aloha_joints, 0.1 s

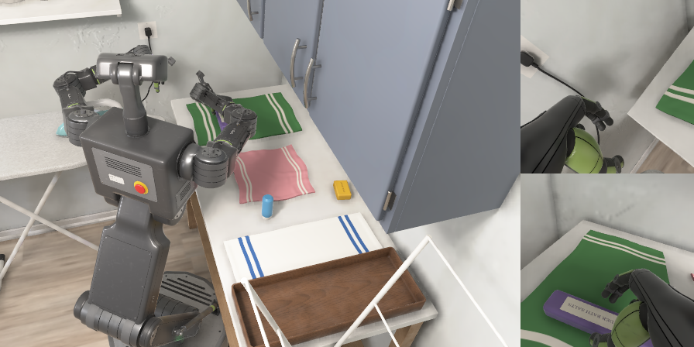R joints 78 -3 -91 59 36 -83 129, 645 41 54, 34 26 -91, 61 -79 0, 53, tips 15 11 125, 24 79 126, 6 80 126, -10 42 59, -22 40 54. L joints 77 52 -68 95 51 -83 58, 585 307 145, 0 0 -100, -95 -33 0, 46, tips 15 -16 124, 24 -77 126, 6 -77 125, -10 -40 66, -21 -39 59. Torso joints 426. Base. Camera -825 -694 1228, 68 26 -68, 38 -92 4
[1.338, 0.900, -1.182, 1.652, 0.886, -1.444, 1.015, 0.48, 0.015, -0.016, 0.124, 0.024, -0.077, 0.126, 0.006, -0.077, 0.125, -0.010, -0.040, 0.066, -0.021, -0.039, 0.059, 1.369, -0.045, -1.585, 1.034, 0.629, -1.440, 2.250, 0.55, 0.015, 0.011, 0.125, 0.024, 0.079, 0.126, 0.006, 0.080, 0.126, -0.010, 0.042, 0.059, -0.022, 0.040, 0.054, 0.426, 0.000, 0.000, 0.000]

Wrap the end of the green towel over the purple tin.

[1.339, 0.898, -1.182, 1.651, 0.886, -1.444, 1.015, 0.49, 0.015, -0.016, 0.124, 0.023, -0.077, 0.126, 0.006, -0.078, 0.125, -0.010, -0.041, 0.066, -0.021, -0.039, 0.059, 1.422, 0.012, -1.585, 1.171, 0.662, -1.472, 2.160, 0.53, 0.015, 0.013, 0.125, 0.024, 0.079, 0.126, 0.006, 0.081, 0.126, -0.010, 0.041, 0.062, -0.022, 0.040, 0.056, 0.426, 0.000, 0.000, 0.000]
